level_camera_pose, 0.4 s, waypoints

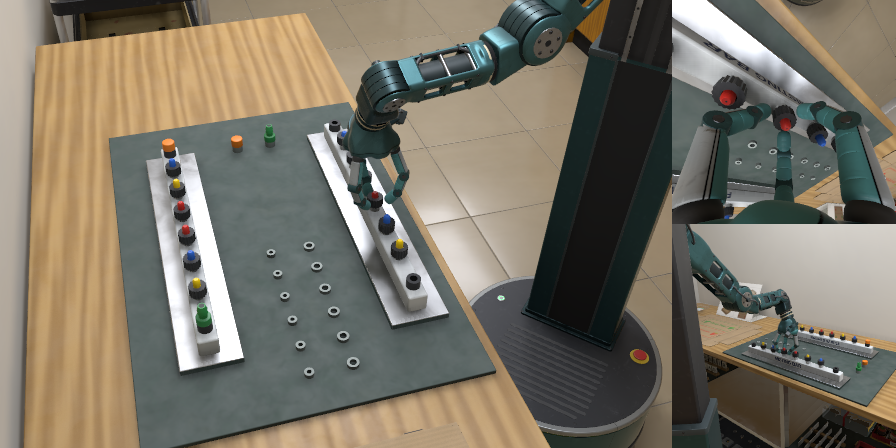R 70 859 1060, 8 98 -17, 38 -18 -91, 36, tips 0 -26 153, 23 13 152, -22 13 152. Base. Camera 1804, 0 66 75, 100 0 0
R518715515508598483538482409036t500500500i500500500m500500500 B500500500

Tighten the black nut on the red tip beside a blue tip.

R518715515517598497596482480036
